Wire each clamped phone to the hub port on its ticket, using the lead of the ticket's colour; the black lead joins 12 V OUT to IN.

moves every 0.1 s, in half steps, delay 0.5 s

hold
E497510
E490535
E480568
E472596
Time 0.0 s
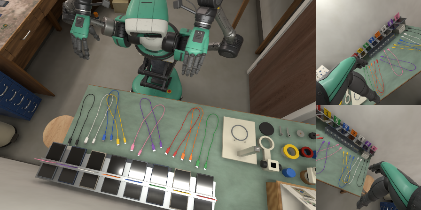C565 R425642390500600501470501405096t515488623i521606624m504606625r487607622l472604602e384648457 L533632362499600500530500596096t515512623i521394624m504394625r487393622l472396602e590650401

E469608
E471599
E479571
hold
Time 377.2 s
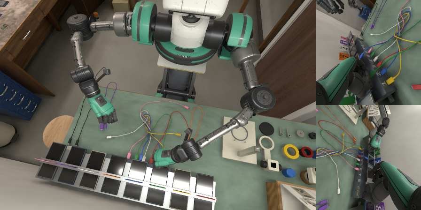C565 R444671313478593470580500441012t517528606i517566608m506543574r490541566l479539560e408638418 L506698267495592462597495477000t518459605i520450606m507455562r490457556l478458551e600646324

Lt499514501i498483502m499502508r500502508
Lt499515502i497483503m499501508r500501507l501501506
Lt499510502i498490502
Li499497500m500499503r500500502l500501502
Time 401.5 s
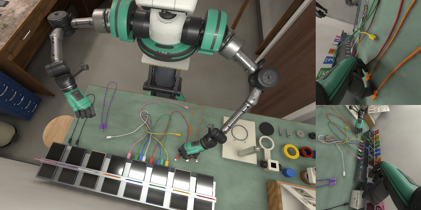C565 R420671319478593470580500440012t517528606i517566608m506543574r490541566l479539560e384638424 L542729278488582444598502482014t515473606i517432608m506456574r490460566l479461560e620654356

L502508500t503496500i500505500
L502506502
Lt502496500
Lt502497500i500505500
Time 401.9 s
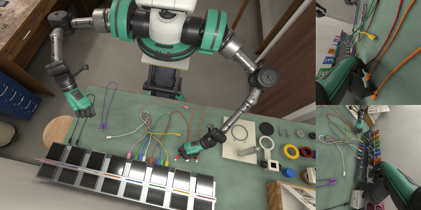C565 R419671320478593470580500440012t517528606i517566608m506543574r490541566l479539560e384638424 L542729278489582443598501482014t515473606i517433607m506456574r490460566l479461560e619654356

hold
Lt502498500i501505500
Li500505500
Lt501501500i500501500l500500499
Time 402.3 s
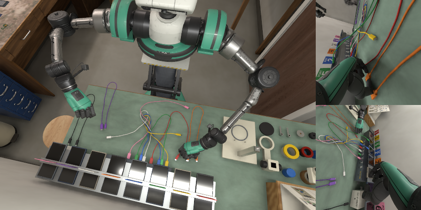C565 R420671319478593470580500441012t517528606i517566608m506543574r490541566l479539560e384638424 L542729278489582444598501482010t515471606i518436608m506456574r490460566l479461560e620654356

Lt501496498i501505498m500500498r500500498l500500498
Lt502491495i502509495m500500497r500500497l501500497
Lt502490496i502510495m500500497r500500497
Lt502489496i502511495m500500497r500500497l501499497
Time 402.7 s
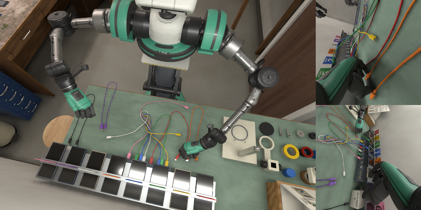C565 R419671319478593470580500440012t517528606i517566608m506543574r490541566l479539560e384638424 L541729278488582444598502482005t517468606i518439608m506456574r490460566l479461560e620654356

L502504502m500500497r500500497
L502494502t502489495m500500497r500500497l500500498e502490498
L502478502i502512494m500500497r500500497l500500498
L500456500t501491495i502510495m500500497l500500498
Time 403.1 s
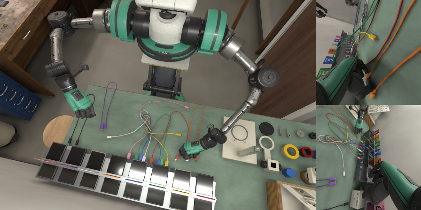C565 R420671319478593470580500440012t517528606i517566608m506543574r490541566l479539560e384638424 L541729278488582444598502482004t517467606i518440607m506456572r490460564l479461558e620654356

L498438500t500495497i501506497m500500497r500499497l500499498
L494420501t500496498i501505498m500500497l500499498
L490404502m500500497l500499498
L480388504502498500500m500499498r500499499
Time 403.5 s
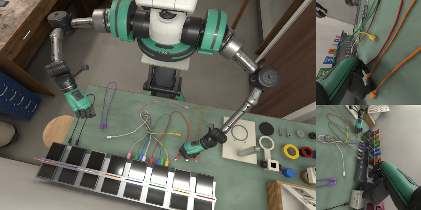C565 R420671319478593470580500441012t517528606i517566608m506543574r490541566l479539560e384638424 L542728279488582444598502482004t517467606i518440608m506456568r490460561l479460555e620654356

L471380508l500499499e505460497
L449388521502498498500t500495497i501506497m500499499r499499499
L424406537502498498500t500496497i501505497r499499499
L402434548502496500500
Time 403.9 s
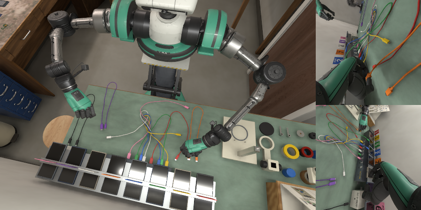C565 R420671319478593470580500441012t517528606i517566608m506543574r490541566l479539560e384637424 L541713279488582444598502482004t518467606i518440608m506456565r490459558l478459552e622648357

L389460555504496499500r500499499
L379480555504496499500t500496498e438498440
L376492550e425498437
L373504547502496500500i501506497
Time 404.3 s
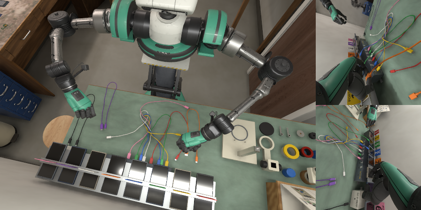C565 R420671319478593470580500440012t517528606i517566608m506543574r490541566l479539560e384638424 L532689282490583445599501483005t518467606i519440608m506455563r490458556l478458551e624641357

L374516540t500494497i501507497
L374532534502496502500t500493496i501508496
L379546525t500492496i501509495
L386564513502498500500t501491495i502511494e390534473
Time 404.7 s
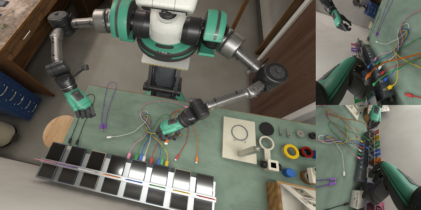C565 R420671319478593470580500440012t517528606i517566608m506543574r490541566l479539560e384638424 L507681293492584446599501486005t518467606i519440608m506455562r490457556l478458551e614639347

L398578500502498500500t501489495i502512494e397538486
L418584481e414542499
L439584466e432540507
L464580457t501489494e451534509
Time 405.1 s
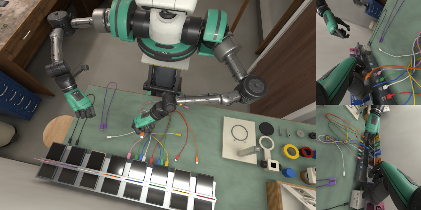C565 R420671319478593470580500440012t517528606i517566608m506543574r490541566l479539560e384637424 L480686300494585447599500489005t517467606i518440608m506455562r490457556l478458551e593642334

L481570453e467528507
L492558457e475522508
L496548464500498502500e479518509
L496534472
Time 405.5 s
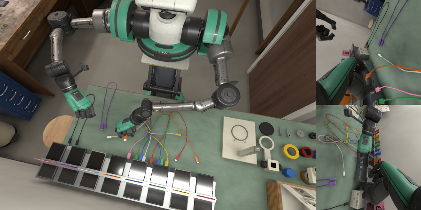C565 R419671319478593470580500440012t517528606i517566608m506543574r490541566l479539560e384638424 L459702298495585448599499490005t517467607i518441608m506455562r490457556l478458551e570650330

L498526484
L500514490t500491495i502510494
Lt500495497i501507496
Lt500496498i501505497
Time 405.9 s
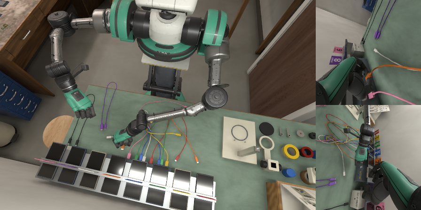C565 R420671319478593470580500440012t517528606i517566608m506543574r490541566l479539560e384638424 L455716289495585448599500490005t517467607i518441608m506455562r490457556l478458551e561656331

hold
hold
hold
hold
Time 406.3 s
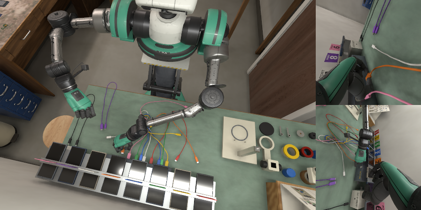C565 R420671319478593470580500440012t517528606i517566608m506543574r490541566l479539560e384637424 L455721286495585448600500490005t517467607i518441608m506455562r490457556l478458551e558658332

L499496496500502500500
L496492491500504500500
L493492487
L494494489500502498500
L498496492
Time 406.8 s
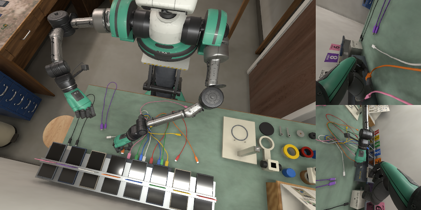C565 R420671319478593470580500441012t517528606i517566608m506543574r490541566l479539560e384637424 L455721286495585448600500490005t517467607i518440608m506455562r490457556l478458551e558658332

L500498498500500500500
hold
hold
hold
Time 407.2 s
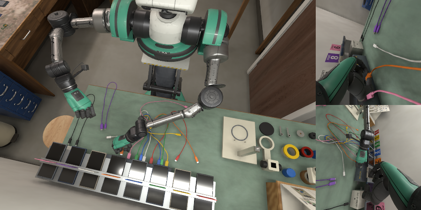C565 R420671319478593470580500440012t517528606i517566608m506543574r490541566l479539560e384637424 L454720284494585448599500488005t517467607i518440608m506455562r490457556l478458551e557657332

hold
hold
hold
hold
hold
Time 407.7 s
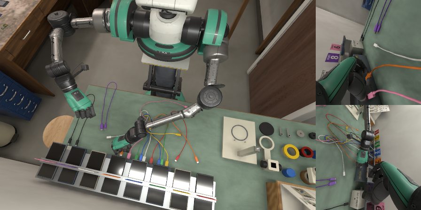C565 R420671319478593470580500441012t517528606i517566608m506543574r490541566l479539560e384637424 L453719283494585448599500488005t517467607i518440608m506455562r490457556l478458551e556656332

hold
hold
L500500498502500498500
L499502496501500496500
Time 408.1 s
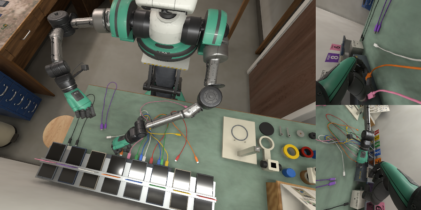C565 R420671319478593470580500440012t517528606i517566608m506543574r490541566l479539560e384637424 L453719283494585448599500488005t517467607i518440608m506455562r490457556l478458551e556656332

L499500494
L499500494
L501498494
L499500494
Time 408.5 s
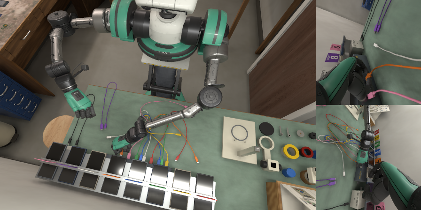C565 R420671319478593470580500441012t517528606i517566608m506543574r490541566l479539560e384637424 L453719283494585448599500488005t517467607i518440608m506455562r490457556l478458551e556656332

L499500494
L499500494t499495497i501506497
Lt499494496i502507496
L501500496t499493496i502509496
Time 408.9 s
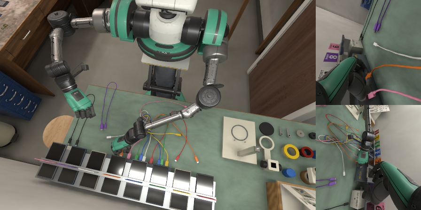C565 R420671319478593470580500440012t517528606i517566608m506543574r490541566l479539560e384637424 L453720282496585448599498488005t517467607i518440608m506455562r490457556l478458551e554656332

Lt499492496i502510495
Lt499491495
Lt500487493i502513492
L501500496500502500500t501482489i503518488m500500501
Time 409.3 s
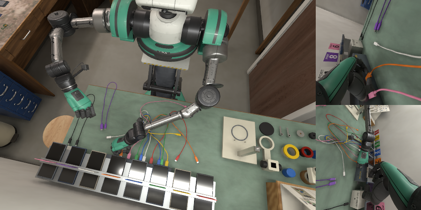C565 R420671319478593470580500440012t517528606i517566608m506543574r490541566l479539560e384637424 L453720282496585448599498488005t518467606i518440608m506455562r490457556l478458551e554656332

L502500498498506500500t501481489i503519488
L501500496498506498500t501480488i502520487
L501500494498506498500
L502498491498504498500
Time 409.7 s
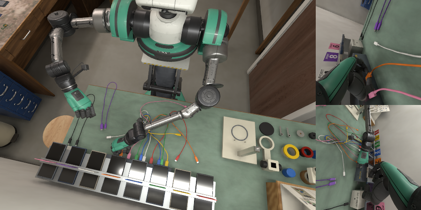C565 R420671319478593470580500441012t517528606i517566608m506543574r490541566l479539560e384637424 L453720281496585448599498488005t518467606i519441608m506455562r490457556l478458551e554656332

L502500489498504498500
L501500487
L501500487
hold
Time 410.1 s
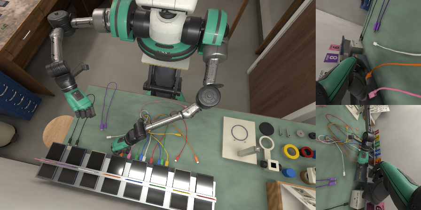C565 R420671319478593470580500441012t517528606i517566608m506543574r490541566l479539560e384637424 L453720282494585448599498486004t517467606i519441608m506455563r490457556l478458551e554656332

hold
hold
L501500494
hold
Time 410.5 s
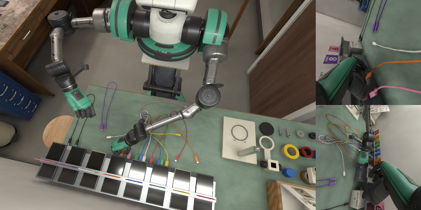C565 R420671319478593470580500440012t517528606i517566608m506543574r490541566l479539560e384637424 L453720281493584447598496482004t518467607i519441608m506455563r490457556l478458551e554656332

hold
L501500496492500502500
L502500498484500503500
L502500498482498504500
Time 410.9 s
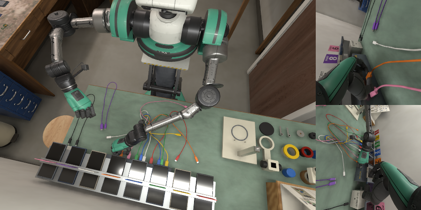C565 R420671319478593470580500440012t517528606i517566608m506543574r490541566l479539560e384637424 L453720280493584447598497482004t518467606i519441608m506455563r490457556l478458551e554656332

L502500498483498506500
L501500494487500505500
L500498490490500502500
L501498485
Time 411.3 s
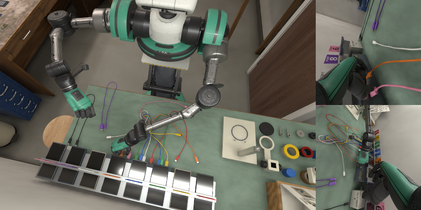C565 R420671319478593470580500441012t517528606i517566608m506543574r490541566l479539560e384637424 L453720280493582443598496482004t518467607i519441608m506455563r490457556l478458551e554656332

L500498484
L500498482e495490495
L500502482e495490497
hold
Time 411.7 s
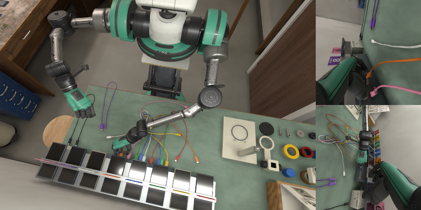C565 R420671319478593470580500441012t517528606i517566608m506543574r490541566l479539560e384637424 L453720280491576435598497483004t518467606i519441608m506455563r490457556l478458551e557658333

L502500491
hold
hold
hold
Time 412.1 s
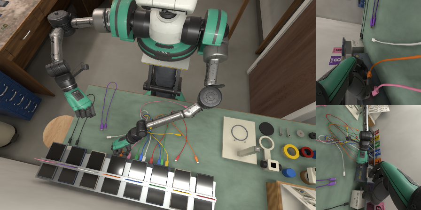C565 R420671319478593470580500440012t517528606i517566608m506543574r490541566l479539560e384637424 L453719279491574434599497483004t518467606i519441608m506455563r490457556l478458551e556658333

L501500496t500489495i502511494
L502500498t500500501i500501500
Lt500501500i500499500
L500500502t500502500i499498500
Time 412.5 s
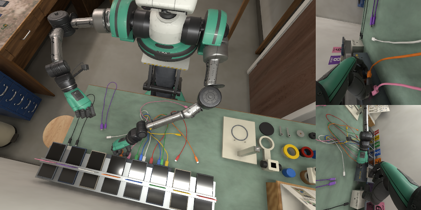C565 R420671319478593470580500440012t517528606i517566608m506543574r490541566l479539560e384638424 L453719278491574434599497483004t518467606i519441608m506455563r490457556l478458551e556658332

L502500508t500503500i499498500
L504500518504500501500t500503500i499498500
L506502527508502500500
L507502531513502501500t500502500
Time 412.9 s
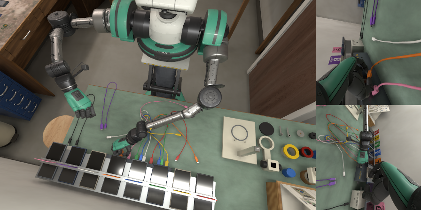C565 R420671319478593470580500441012t517528606i517566608m506543574r490541566l479539560e384638424 L453719278491574434599497483005t518467607i520440608m506455563r490457556l478458551e556658332

L504502526513502501500
L503502516515502501500t500499500i500499500m500501504r500501502l500500502
L502502508515502501500m500500506r500502506l501502505
L500502502513502501500m500500506r500501505l500502503
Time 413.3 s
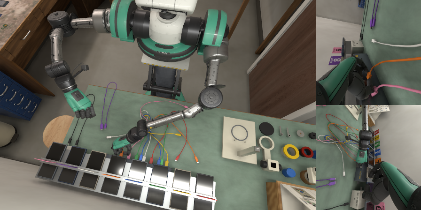C565 R420671319478593470580500441012t517528606i517566608m506543574r490541566l479539560e384638424 L454719281490576435599498483009t518470607i518438608m506455563r490457556l478458551e557658332

L500500500511502502500m500500506r500501503l501502505
L500498498508502500500m500501505r500502503l500500503
Lr500502503
Lr500501503l500500502
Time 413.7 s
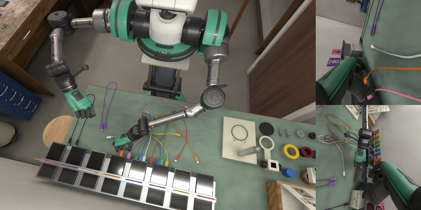C565 R420671319478593470580500441012t517528606i517566608m506543574r490541566l479539560e384638424 L454720286489582443598501482010t518471607i518437608m506456565r490458557l478458552e560657332

Li499500499m500500501
hold
Lr500499501l501500501
Lr500499501
